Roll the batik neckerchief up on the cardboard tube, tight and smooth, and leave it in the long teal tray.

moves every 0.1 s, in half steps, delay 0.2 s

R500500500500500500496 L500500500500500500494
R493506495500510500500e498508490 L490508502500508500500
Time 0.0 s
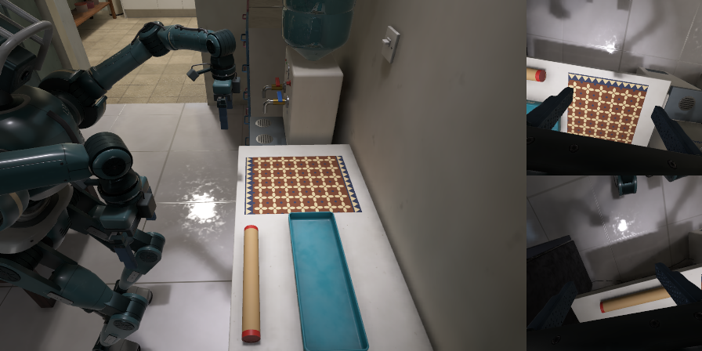C540 R440628348500600500502500600110e378560308 L474620457500600500503500600110e417577505

R485518485500524500493e491520476 L475518507500520500482
R476532475500540500500e480524470 L456532512500536500500
R467540466500554500493e470522470 L439544515500550500484
R462544462500562500500 L429552518500558500500
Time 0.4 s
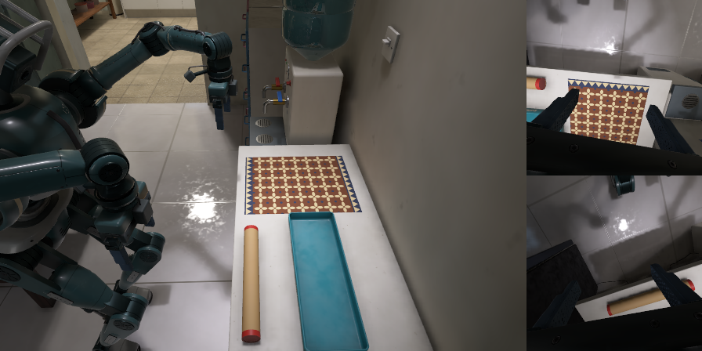C540 R437631345500600500519500598099e375563304 L469624458500600500518500598091e415578511

R459548459500566500493 L427554519500560500484
R459548459500566500500 L427556519500560500500
R458548460500566500492 L427556519500560500484
R460548461500566500500 L426556520500560500500e465524546
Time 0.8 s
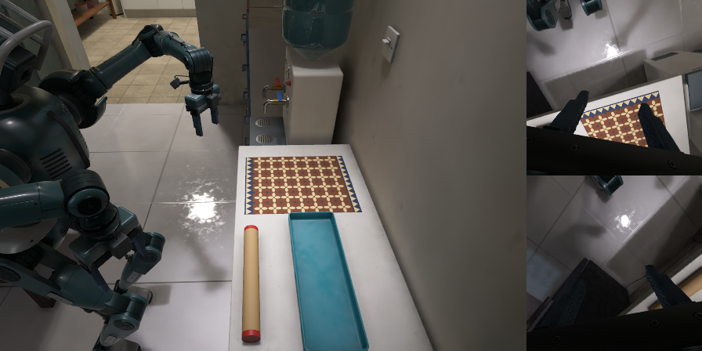C540 R427643336500600501567500574081e367568297 L451637463500600500563500578062e409585524

R459548459499566502493 L426554520502560501484e464522543
R459548459499566502500 L425554518502560501500
R459548459500566500494e458512491 L425556518499560502484
R464548463498562499500e464502498 L429554519499558502500
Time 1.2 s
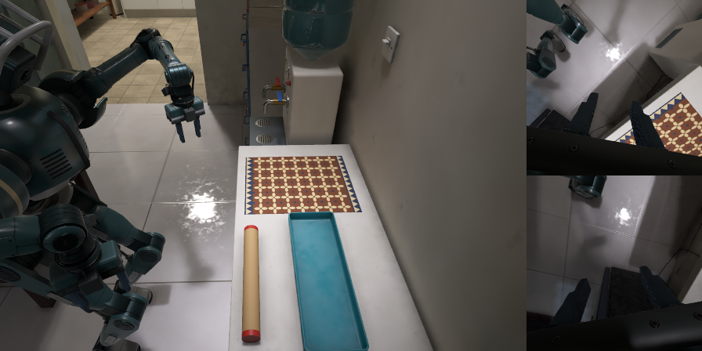C540 R418654327500600501594500533066e357574292 L434649467501600500591499541037e401591533

R468550469497558501500e478498499 L431552518502556501491
R477552477499542502500 L442544514502548501500
R487550486500518500500 L456532512500536500500
R493538495 L475520507500522500500
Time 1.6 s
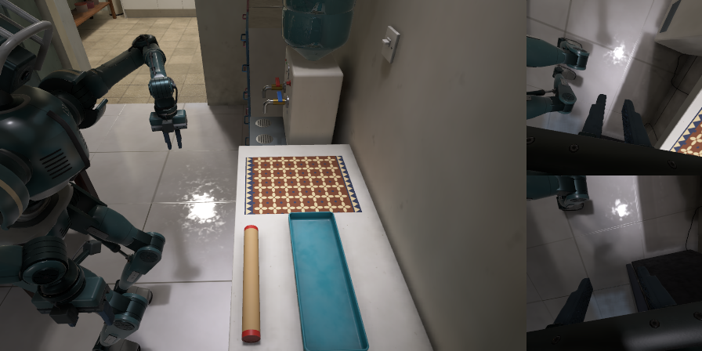C540 R413663321500600500600500499064e352575292 L422659470500600500600500507024e394597540

R498516499 L490508502
hold
hold
B501500500
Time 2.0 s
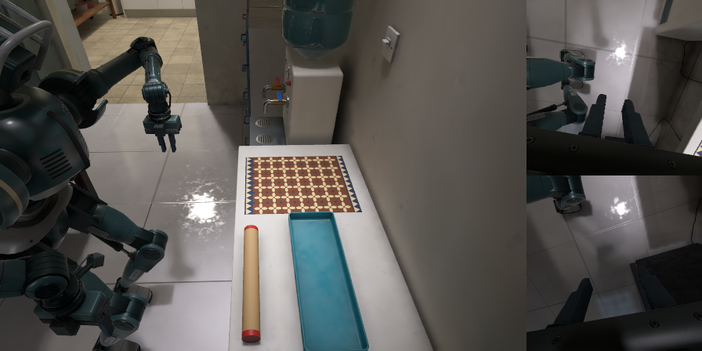C540 R412668320500600500600500497064e353576291 L418661471500600500600500497024e392599542

B506503501
B515507502
R502500501 B526512503
B535516505
B543520506
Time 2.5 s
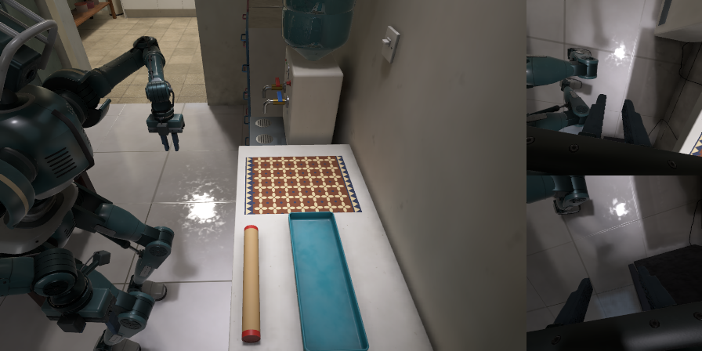C540 R418668323500600500600500498064e360576293 L424661474501600500600499498024e397599545

B550523507
B555525507
B558527508
B560528508
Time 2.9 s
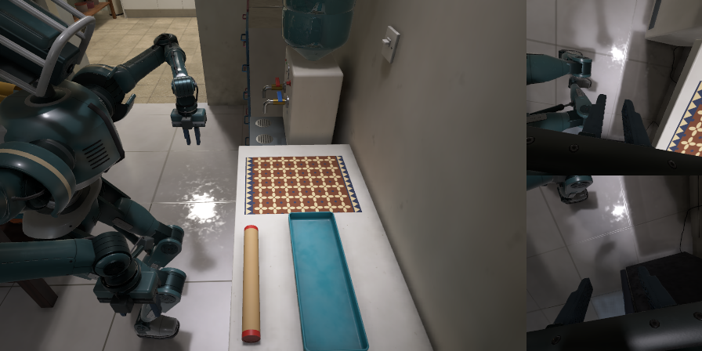C540 R442668334500600500600500500064e383576303 L444661485500600500600500500024e416599555

B560528508
B558526508
B554525508
B548522507
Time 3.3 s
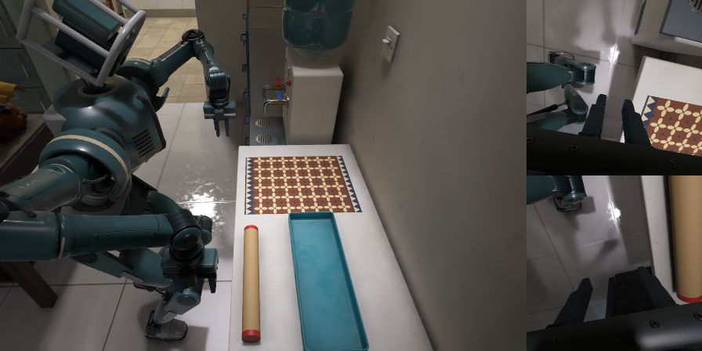C540 R470668348500600500600500503064e413576316 L469661499500600500600500502024e439599568

B541519505
B533515504
B524511503
B514507502
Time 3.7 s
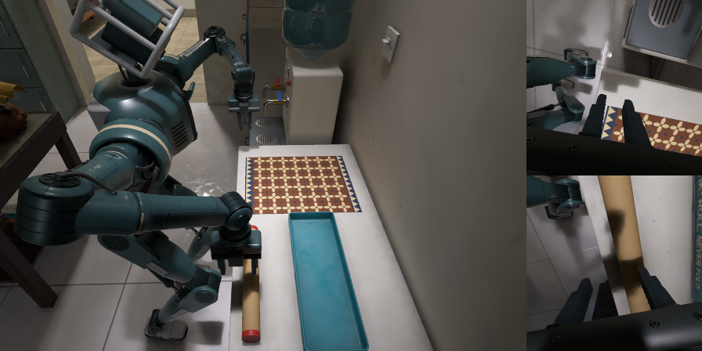C540 R492668359500600500600500504064e433576325 L488661510500600500600500504024e455599578

hold
hold
hold
hold
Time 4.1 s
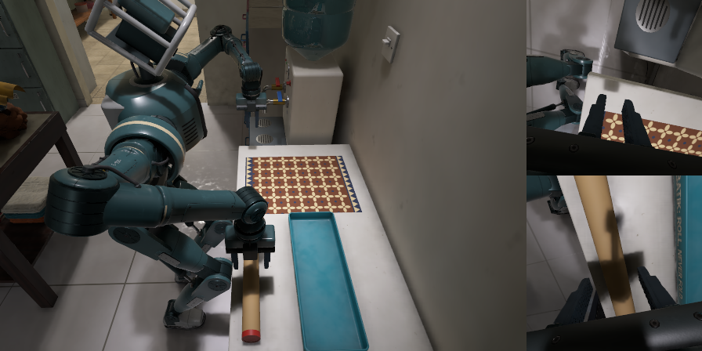C540 R493668361500600500600500505064e437576327 L489661511500600500600500504024e458599580

hold
R502520496500502500495
R502542494500502500494
R502552494
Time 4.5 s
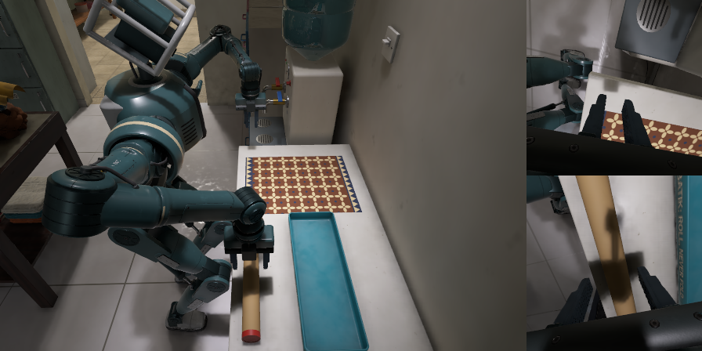C540 R494669360500600500600500504062e438577327 L489661511500600500600500504024e458599580

R502548496
R501544498
R500538500
R500522500
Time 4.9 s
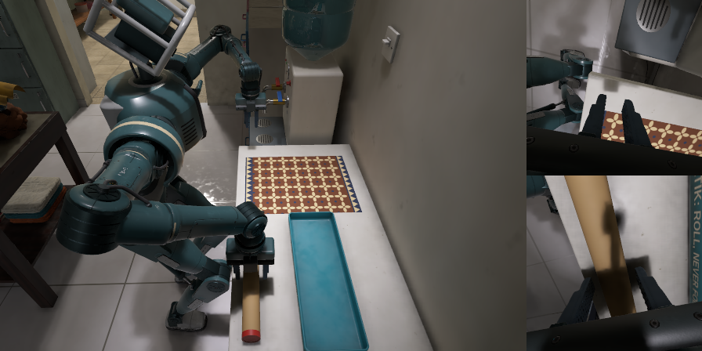C540 R494681360500600500600500504058e442584324 L489661511500600500600500504024e458599580

hold
R500500500
R500500500498500499480
hold
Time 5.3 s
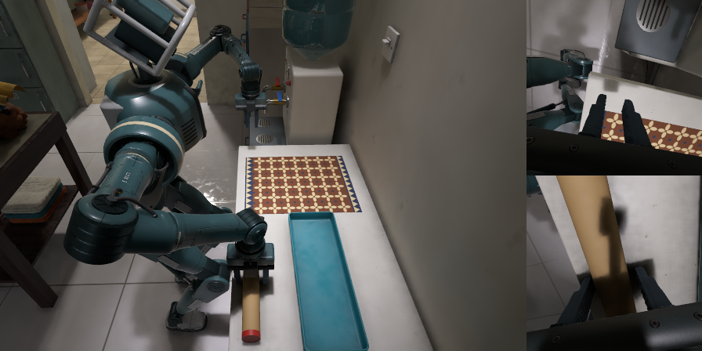C540 R494683360500600500600500504058e442586323 L489661511500600500600500504024e458599580

R500500500500500500500
hold
hold
hold
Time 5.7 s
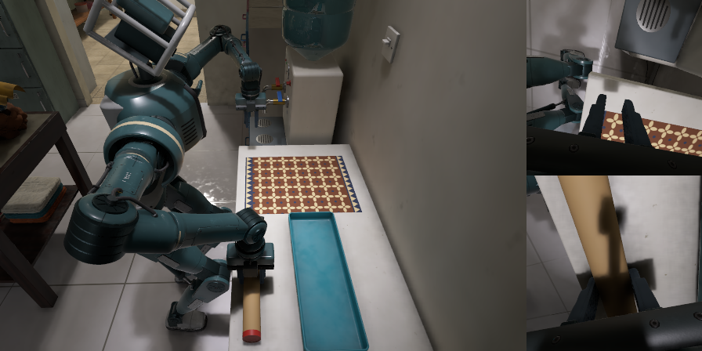C540 R494683360500600500600500504041e443586324 L489661511500600500600500504024e458599580

R500500500500500500496e495510496
Re482536486
Re477552483
Re480552487
Re480546487
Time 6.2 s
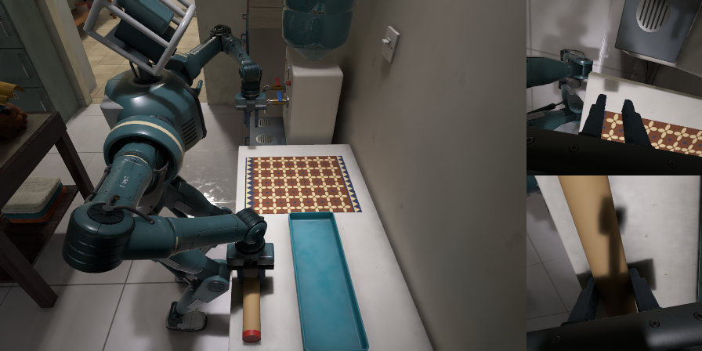C540 R494683360500600500600500504041e440593321 L489661511500600500600500504024e458599580

Re484540491
Re491532496
R497500501e491524496
Re493518497
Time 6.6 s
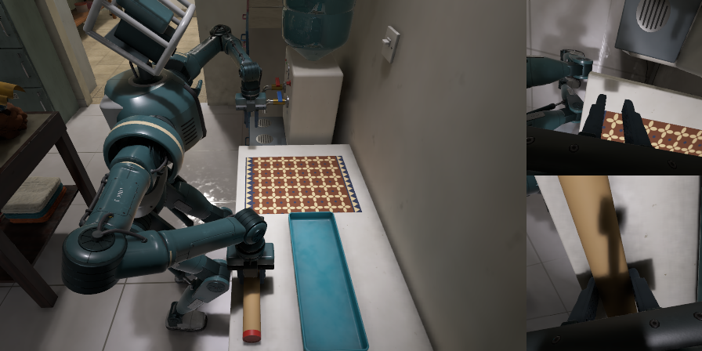C540 R494683360500600500600500504041e436601319 L489661511500600500600500504024e458599580

Re493518497
R500502500
Re498512499
hold
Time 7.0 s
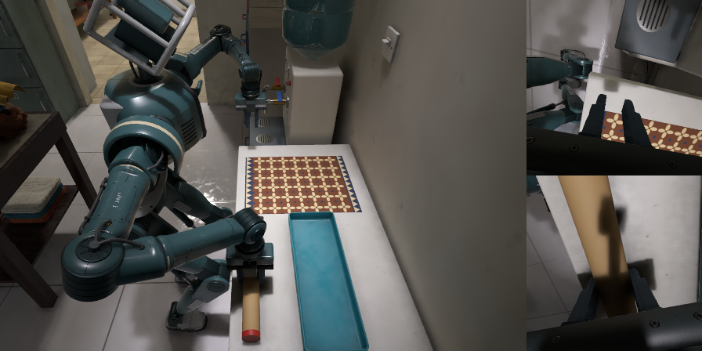C540 R494683360500600500600500504041e435605319 L489661511500600500600500504024e458599580

Re496512498
hold
Re496512498 Le502502501
R500500500502500501500
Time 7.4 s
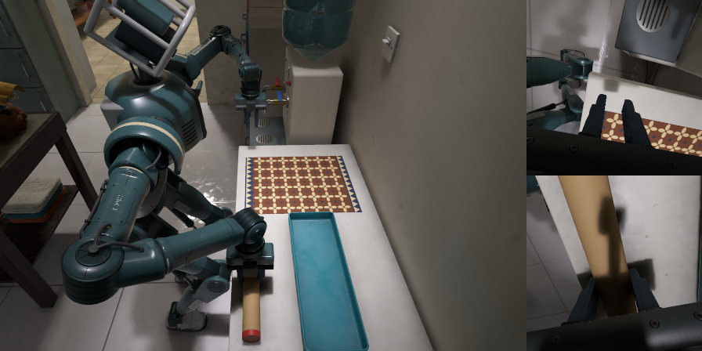C540 R494683360500600500600500504041e434607319 L489661511500600500600500504024e458600580

hold
R498502499e496510498 Le499500502
Re496510498
hold
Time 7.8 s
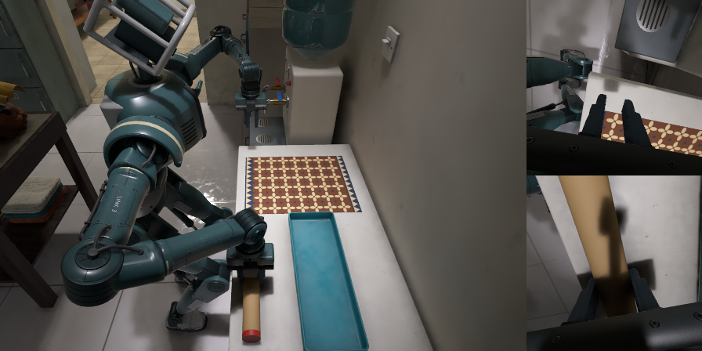C540 R494683360500600500600500504041e434609319 L489661512500600500600500504024e458600580

Re498508499 Le502500501
hold
R501484503
R499460506
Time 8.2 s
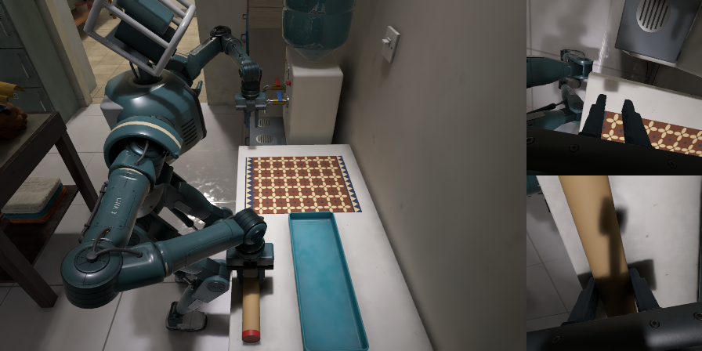C540 R494683360500600500600500504041e433610319 L489661511500600500600500504024e458600580

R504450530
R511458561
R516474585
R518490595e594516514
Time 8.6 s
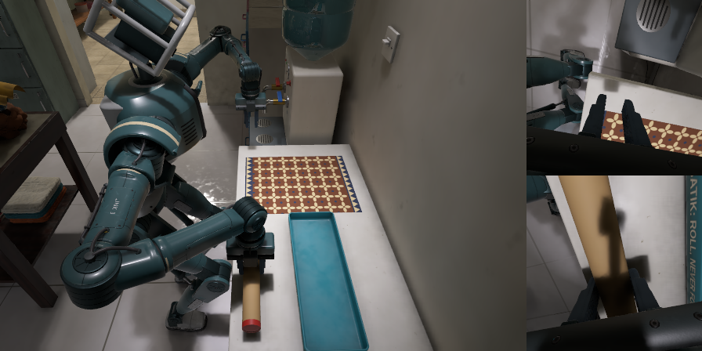C540 R495674366500600500600500504041e437611319 L489661511500600500600500504024e458600580

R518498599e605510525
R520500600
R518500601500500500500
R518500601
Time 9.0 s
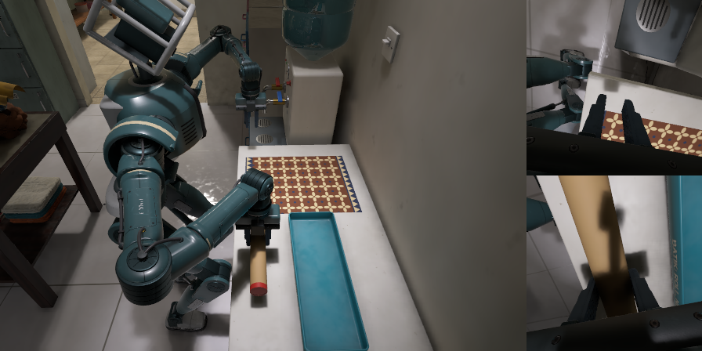C540 R499673388500600500600500504041e459614324 L489661511500600500600500504024e458600580

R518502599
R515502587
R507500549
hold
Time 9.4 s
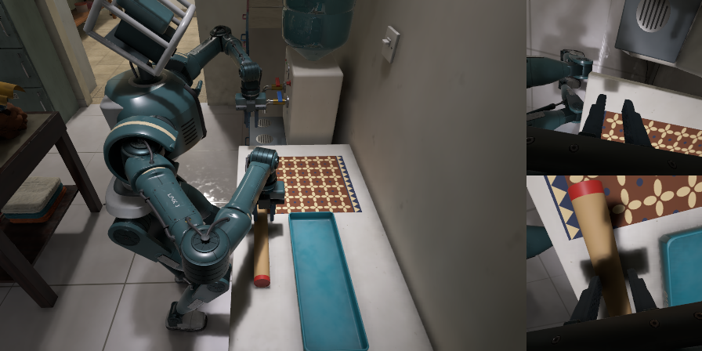C540 R502673409500600500600500504037e480618337 L489661511500600500600500504024e458600580

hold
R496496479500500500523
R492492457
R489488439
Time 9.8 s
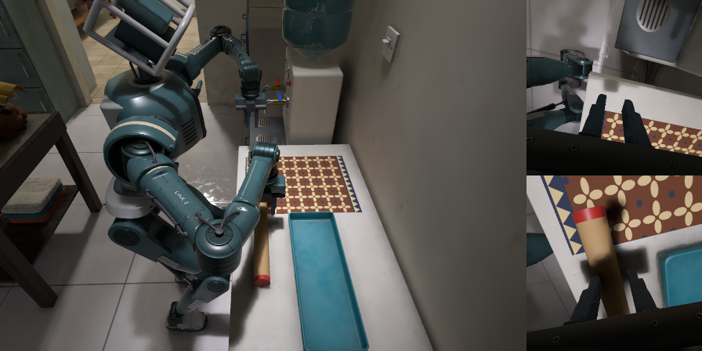C540 R502672407500600500600500503044e480618337 L489661512500600500600500504024e458600580

R490490433
R491506444
R494524463
R497536481500500500500
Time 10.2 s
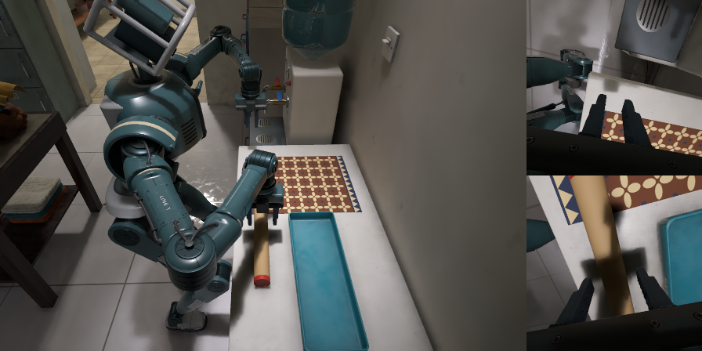C540 R500672396500600500600500504060e467616328 L489661511500600500600500504024e458600580

R498542495
R500544500
R500538500500500500497
R500522500
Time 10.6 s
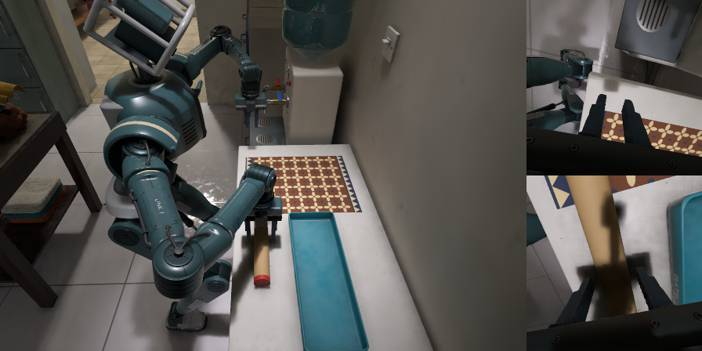C540 R500680394500600500600500504060e465618327 L489661511500600500600500504024e458600580

hold
hold
R500500500500500500481
hold
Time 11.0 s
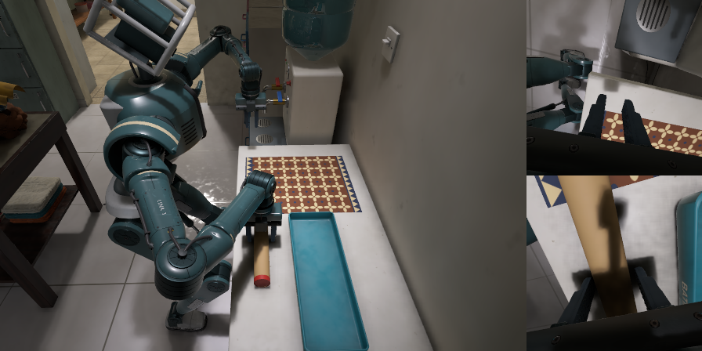C540 R500683394500600500600500504057e465619327 L489661511500600500600500504024e458600580

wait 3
R500500500500500500496
hold
hold
R501474503
R502452512
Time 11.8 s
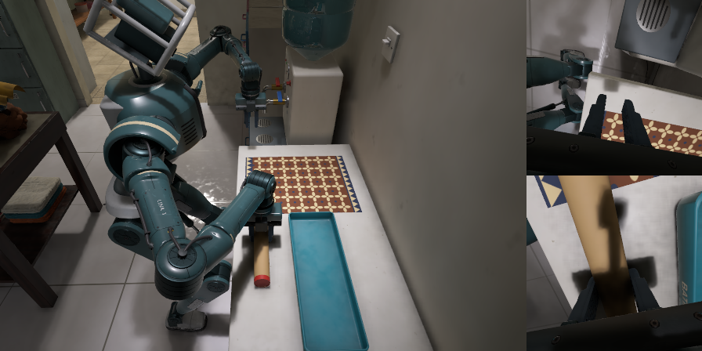C540 R500683394500600500600500504041e465619327 L489661511500600500600500504024e458600580

R508450538
R512464568e570496541
R515480587e586500559
R516492594e587504570
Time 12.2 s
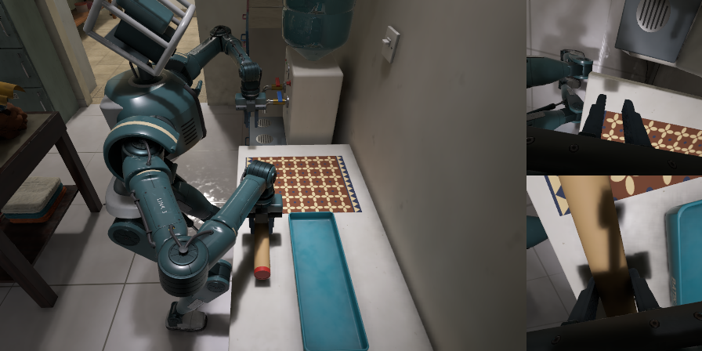C540 R501674402500600500600500504041e473618332 L489661511500600500600500504024e458600580

R518498599
R518500599
R517500598
R517500598
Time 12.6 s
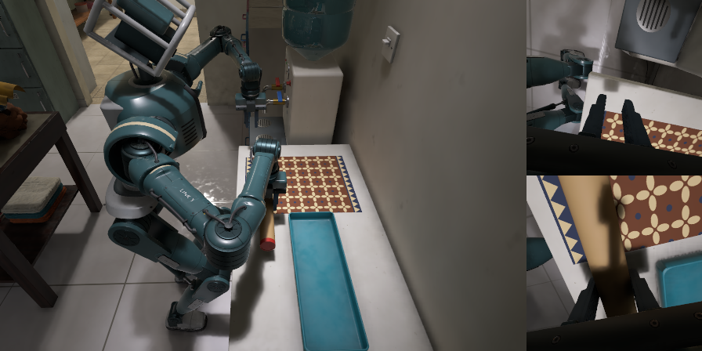C540 R505673423500600500600500504041e491619349 L489661511500600500600500504024e458600580

R517500598
R517502597
R516508590
R514516578
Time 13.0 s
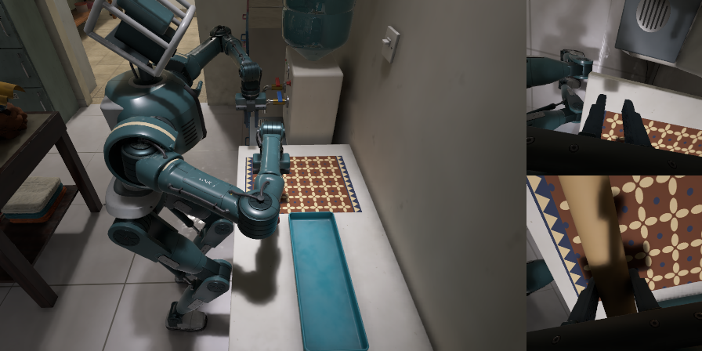C540 R508673444500600500600500504041e502621369 L489661511500600500600500504024e458600580

R509530550
R503538523
R501526507
hold
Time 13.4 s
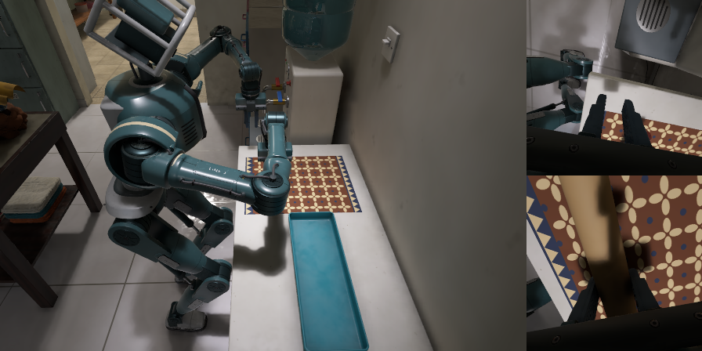C540 R510678456500600500600500504041e505624381 L489661512500600500600500504024e458600580

hold
hold
R498506499
R496512498
R496514498500498500500
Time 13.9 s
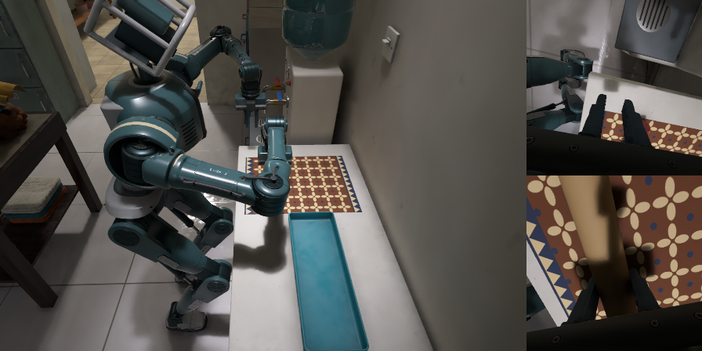C540 R510680456500600500600500504041e505625381 L489661511500600500600500504024e458600580

R496510500
R497506501
R500502500500500500517
hold
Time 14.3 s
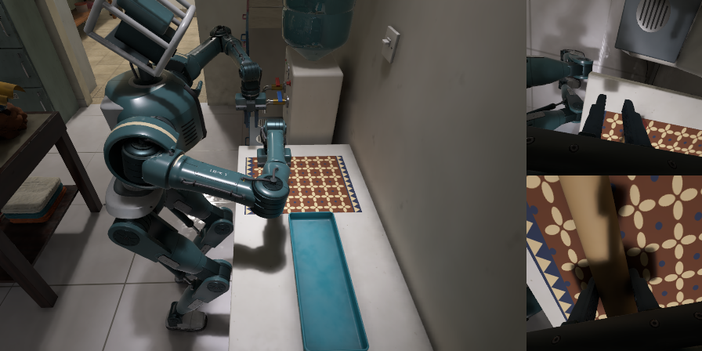C540 R509683456500600500600500505041e505626381 L489661511500600500600500504024e458600580

hold
R500500500
hold
hold
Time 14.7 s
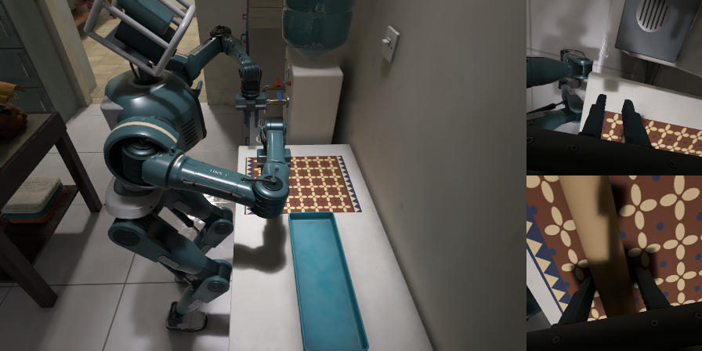C540 R509683456500600500600500504058e505626381 L489661511500600500600500504024e458600580

R500480500 L500504489
R498458499 L501510478
R497444497 L500512474
R493444491500500500491 L499512476
R480462470 L501510477
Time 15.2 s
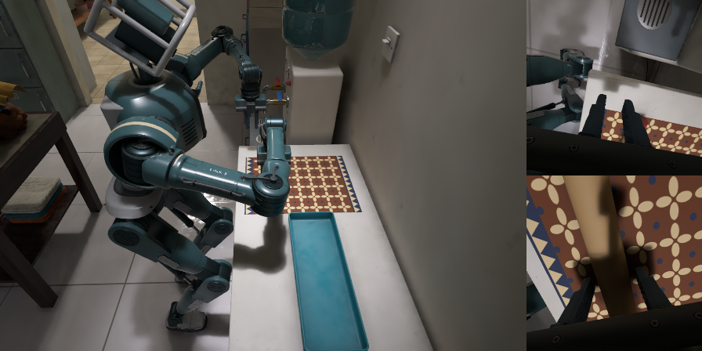C540 R509677456500600500600500504058e505622380 L489662508500600500600500504024e462600578

R468488447500500500485 L502510475
R463502439 L502514470
R461506438499500502492 L499518467
R461506438 L497524457
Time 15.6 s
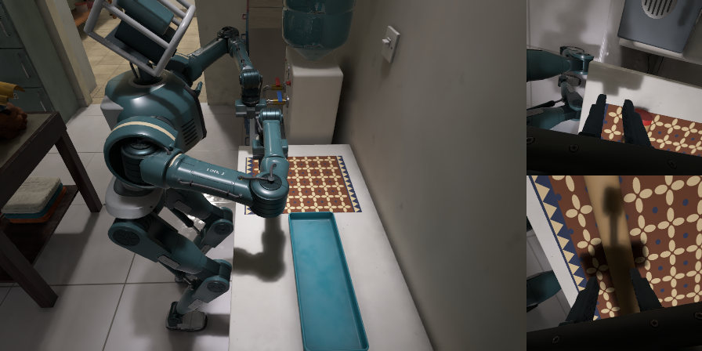C540 R504671448500600501600499505040e503620371 L490665503500600500600500504024e469600574

R461508438500502500492 L494530447e555500454
R464512443 L494532443500502500500
R465518450 L494532443
R471528466497500501500 L495534450
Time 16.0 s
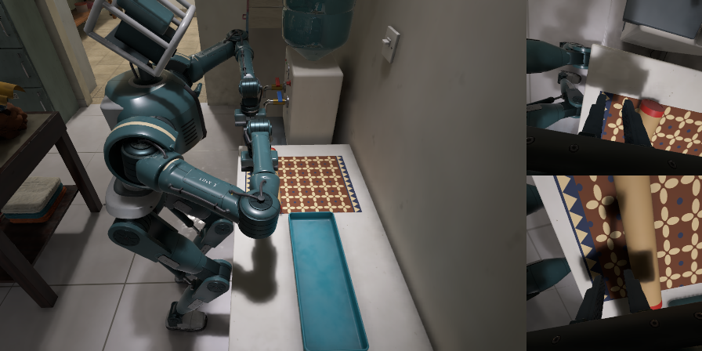C540 R496672434501600501600499504024e497621357 L489671493500600500600500504024e480600565

R479538482 L495538461
R485540494 L498540480
R490536498 L499536493
R494520499 L501522498
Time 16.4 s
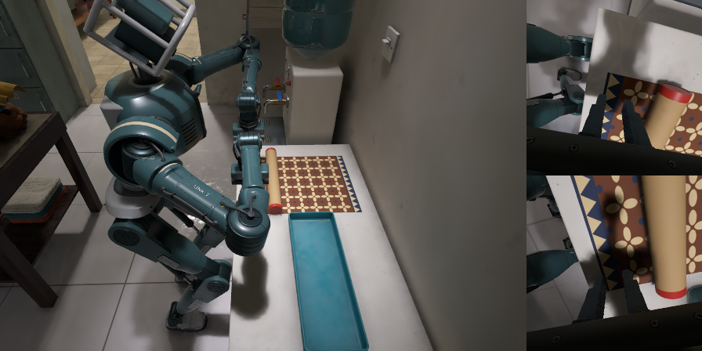C540 R490680428500600500600500504024e493625353 L488680483500600501600500504024e488605556

hold
hold
R500500500
R500502500 L499500502
